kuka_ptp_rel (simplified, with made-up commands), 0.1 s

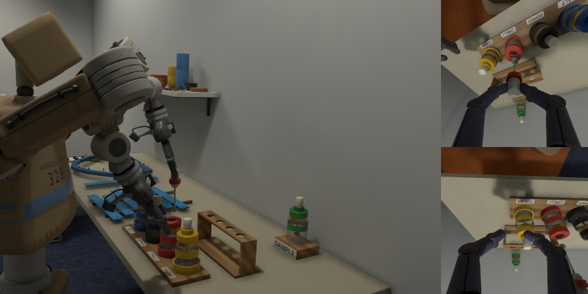R joints 124 17 -104 141 -69 -15 103, 351 -105 161, 48 22 -85, -38 93 3, 31, tips 0 -24 146, 0 24 147. L joints 138 5 -103 105 -71 24 102, 383 67 252, 32 -3 -95, 1 100 -3, 14, tips 0 15 144, 0 -16 145. Torso joints 484. Base. Camera 346 -1041 527, 14 97 -18, 99 -14 4

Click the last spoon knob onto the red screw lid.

R: GRIP(31.4)
L: PTP_REL {A1 -0.10, A2 -0.13, A3 0.13, A4 0.24, A5 0.01, A6 -0.16, A7 0.38}
L: GRIP(0.0)
